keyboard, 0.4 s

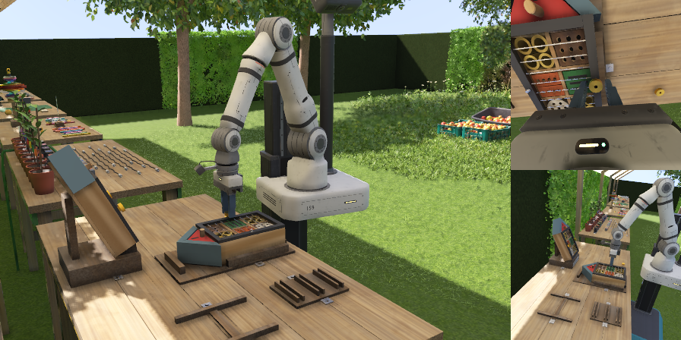R -94 487 1391, -1 100 1, -49 -1 87, 33. Base. Camera 594, -1 25 97, 100 2 0

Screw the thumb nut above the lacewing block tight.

> q50
